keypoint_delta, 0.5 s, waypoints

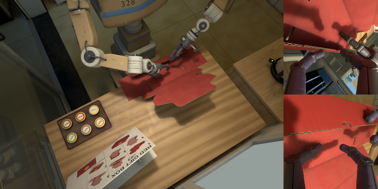R 120 977 500, 51 82 26, 72 -58 39, 37, tips 0 -26 145, 0 27 147. L 165 937 578, -62 66 -42, -12 -61 -78, 33, tips 0 29 146, 0 -20 144. Base. Camera 1808, -1 94 35, 100 1 0

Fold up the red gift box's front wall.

R497508501481513492516487510t500477503i500500500 L492494543501486485496496489t500500500i500498501 B500500500
